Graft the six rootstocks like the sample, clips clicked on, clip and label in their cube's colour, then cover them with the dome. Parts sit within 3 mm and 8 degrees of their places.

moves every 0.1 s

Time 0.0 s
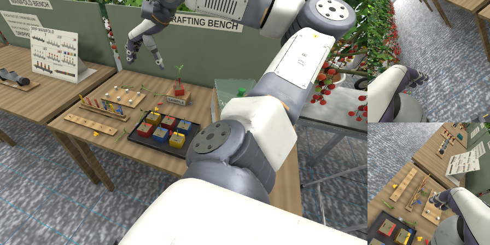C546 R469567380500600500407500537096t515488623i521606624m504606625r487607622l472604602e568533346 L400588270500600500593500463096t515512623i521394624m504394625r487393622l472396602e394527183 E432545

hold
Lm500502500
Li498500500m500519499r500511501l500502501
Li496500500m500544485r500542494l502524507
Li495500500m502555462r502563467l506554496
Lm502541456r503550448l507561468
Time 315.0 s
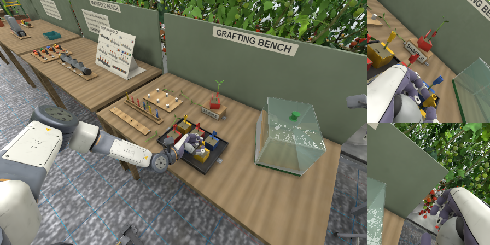C546 R622584325527592529562460567019t516523606i517571607m506544574r490540566l479539559e639573227 L522647359597526503504495400007t518471607i518442608m507456567r490459561l478459554e416583323 E515545

Lt500499500i500501500
Lt500501500i500499500
Lt500504500i500497499
Lt500506501i500495499
Lt500505500i499490500m500500502r500500502l500500502
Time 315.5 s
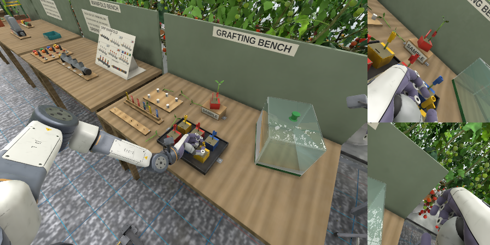C546 R622584325527592529562460567019t516523606i517571607m506544574r490540566l479539559e639573227 L522647359597526503504495400014t517476608i518438607m507456568r490459561l478459554e416583323 E515545

Lt500500499i499492500m500500505
Lm500500505r500500502
Lm500500504r500500502l500500502
L500496500r500500502
L500491500m500500502r500500502
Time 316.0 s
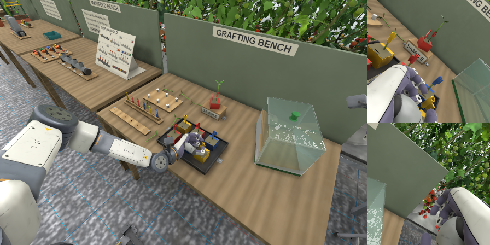C546 R622584325527592529562460567019t516523606i517571607m506544574r490540566l479539559e639573227 L522646359597526503504495400017t517475606i517431607m507456574r490459564l478460558e416583323 E515545

L500487500
L500486500r500501501l501501501
L500490500r500501501
hold
Ll501501501
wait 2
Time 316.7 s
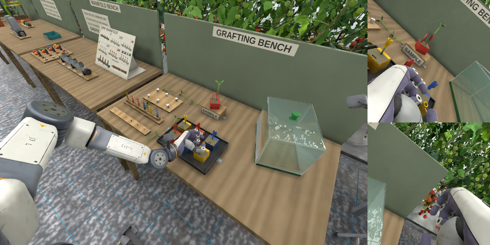C546 R622584325527592529562460567019t516523606i517571607m506544574r490540566l479539559e639573227 L522641359597526503504495400017t517475606i517431607m507456575r490460566l479461559e414580323 E515545

L501498495
L502497490
L503498487
L504501488
L503505492
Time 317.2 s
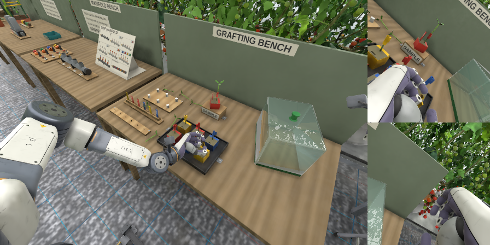C546 R622584325527592529562460567019t516523606i517571607m506544574r490540566l479539559e639573227 L523641354597526503505495400017t517475606i517431607m507456575r490460566l479461560e414580323 E515545

L502507497
L500508500
L500506500
L499507499
L499508500i499500501
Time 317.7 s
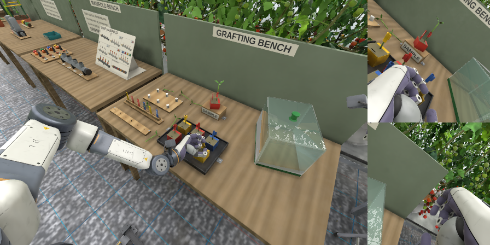C545 R622584325527592529562460567019t516523606i517571607m506544574r490540566l479539559e639573228 L524643354597525503504495400016t517475606i518432607m507456575r490460566l479461560e415582323 E515545

L499509500
L499510499
Li498498501
L499508499
L499501499i497498502
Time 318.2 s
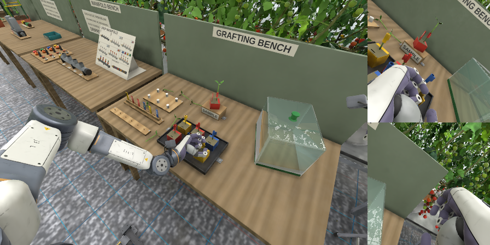C545 R622584325527592529562460567019t516523606i517571607m506544574r490540566l479539559e639573228 L524643355597525503504497400016t517475606i518432607m507456575r490460566l479461560e415582323 E515545

L498494500i497498502
L497492505i497498502
L497493511
L497498513i500501499
L497502511
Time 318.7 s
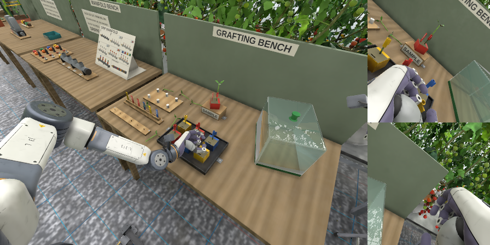C546 R622584325527592529562460567019t516523606i517571607m506544574r490540566l479539559e639573227 L522641358597526503504495400017t517475606i517431609m507456575r490460566l479461560e414580323 E515545

L498503507
L499502503
hold
hold
hold
L501498494
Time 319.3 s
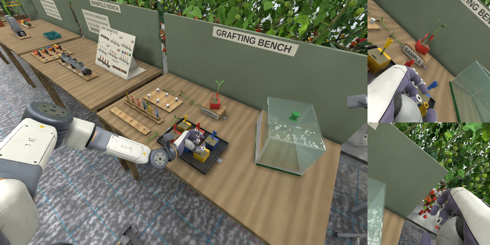C546 R622584325527592529562460567019t516523606i517571607m506544574r490540566l479539559e639573227 L522641359597526503504495400017t517475606i517431608m507456575r490460566l479461560e414580323 E515545

L503497490
L504498487
L504501488e505500502
L502506492
L501508497
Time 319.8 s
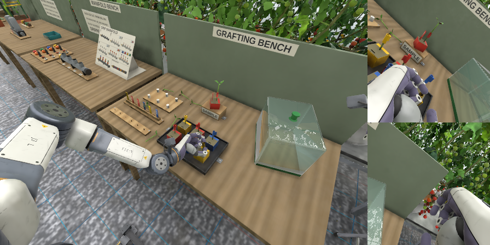C546 R622584325527592529562460567019t516523606i517571607m506544574r490540566l479539559e639573227 L523642354597526503504495400017t517475606i517431608m507456575r490460566l479461560e415580323 E515545

L500510500
L500509500
L499511499
L499513499
L499515499
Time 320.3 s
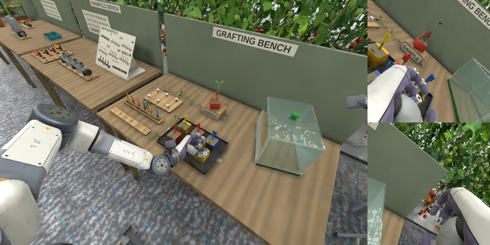C545 R622584325527592529562460567019t516523606i517571607m506544574r490540566l479539559e639573228 L524643355597525504504497400016t517475606i519433607m507456575r490460566l479461560e416582324 E515545

L498516499i498498501
L498516498i498497502
L498513498
L498503498i497496502
L497493500i496496503
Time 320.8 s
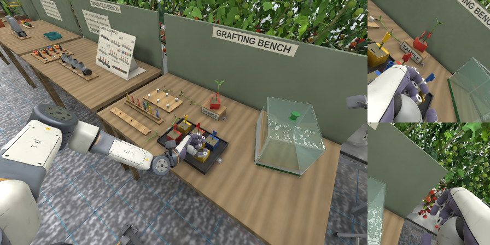C545 R622584325527592529562460567019t516523606i517571607m506544574r490540566l479539559e639573228 L524643355597526503504497400016t517475606i518432607m507456575r490460566l479461560e416582324 E515545

L497491506
L496492512i497498501
L496497512i500501499
L496501510
L498503507i501502499
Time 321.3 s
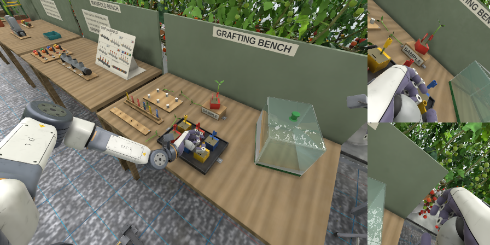C545 R622584325527592529562460567019t516523606i517571607m506544574r490540566l479539559e639573228 L522641358597526503504495400017t517475606i517430608m507456575r490460566l479461560e414580323 E515545

hold
hold
hold
hold
hold
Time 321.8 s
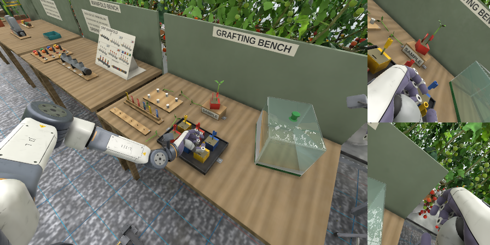C546 R622584325527592529562460567019t516523606i517571607m506544574r490540566l479539559e639573227 L522641359597526503504495400017t517475606i517431608m507456575r490460566l479461560e414580323 E515545

L501504499501500500500
L501509499
L501512499
L500511500
L500508500
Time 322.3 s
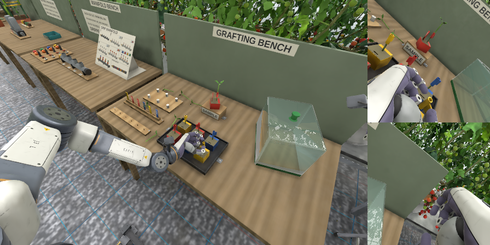C546 R622584325527592529562460567019t516523606i517571607m506544574r490540566l479539559e639573227 L522646359597526503504495400017t517475606i517431608m507456575r490460566l479461560e415583323 E515545

L500506500
hold
hold
hold
Lt500496500i500505500
hold
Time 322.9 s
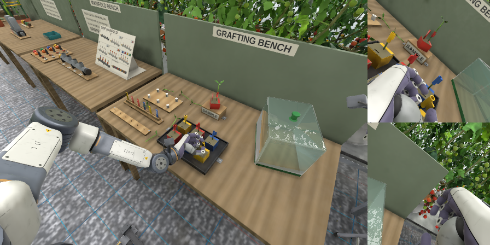C546 R622584325527592529562460567019t516523606i517571607m506544574r490540566l479539559e639573227 L522646359597526503504495400014t517473606i517434608m507456575r490460566l479461560e416584322 E515545

Lt500496500i500505500
Li500505500
Lt500498500i501505500
Lt500498500i501505500
Lt501497500i501506500
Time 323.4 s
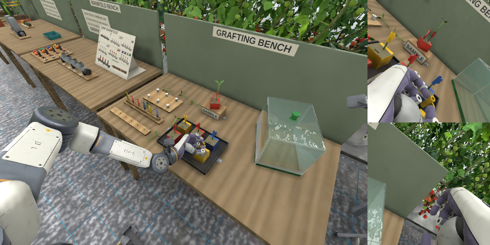C546 R622584325527592529562460567019t516523606i517571607m506544574r490540566l479539559e639573227 L522646359597526503504495400006t517469606i518441608m507456575r490460566l479461560e416584322 E515545

Lt500496500i500505500
Lt500496500i500501500
Lt500496500i500500499
Lt500497500
Lt500500499i500504498m500500499
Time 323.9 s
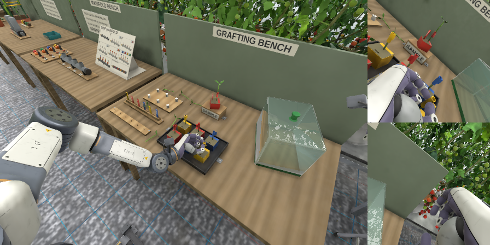C546 R622584325527592529562460567019t516523606i517571607m506544574r490540566l479539559e639573227 L522646359597526503504495400000t518464607i518442608m507456575r490460566l479461560e415584322 E515545

Lt500499498i501506497m500500497r500500497l500500498
hold
Li501506498m500500497r500500497l501500497
Lm500500497r500500497l501499497
Lm500500497
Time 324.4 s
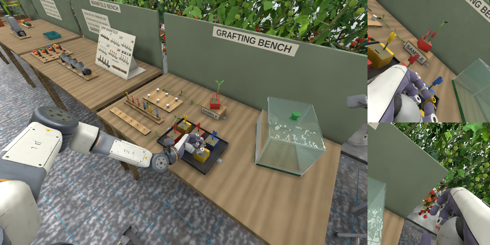C546 R622584325527592529562460567019t516523606i517571607m506544574r490540566l479539559e639573227 L522646359597526503505496400000t517464605i518444609m507456570r490460562l479461556e416584322 E515545

L500498498m500500497r500500497l500500498
L500496498i501505497m500500497r500500497l500500498
L500493498m500500497r500499498
L500491499t501499500m500500497r500499498l500499499
L500489499m500499498r500499499l500499499
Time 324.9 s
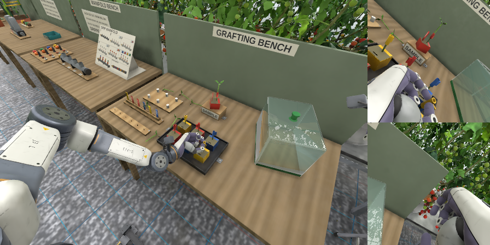C546 R622584325527592529562460567019t516523606i517571607m506544574r490540566l479539559e639573227 L522644359597526503504495400000t517465605i519445608m507456565r490459558l479460553e415582322 E515545

L500488499r500499499
L500488500t501496499i501504498r500499499l500499499
L500489501
hold
L500497500
